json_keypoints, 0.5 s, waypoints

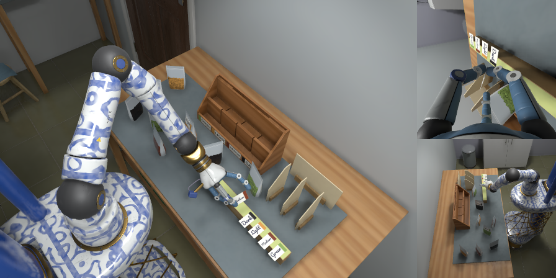R 423 -189 131, 11 -80 -59, 49 56 -67, 42, tips 0 -9 147, 4 6 145, -62 36 147. Base. Camera 47 -488 1078, 41 46 -79, 74 -67 0
{"arm": {"points": [409.5, -92.4, 201.0, 407.6, -206.0, 151.5, 438.2, -171.5, 110.0], "thumb": [0.0, -9.1, 147.4], "index": [3.9, 5.5, 144.8], "middle": [-61.6, 35.8, 146.6]}, "base": [0.0, 0.0, 0.000]}

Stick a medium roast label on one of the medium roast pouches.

{"arm": {"points": [435.6, -32.4, 269.7, 393.8, -133.6, 195.0, 487.3, -82.9, 158.6], "thumb": [0.0, -40.2, 146.3], "index": [44.4, 25.2, 143.6], "middle": [-71.0, 40.6, 146.6]}}
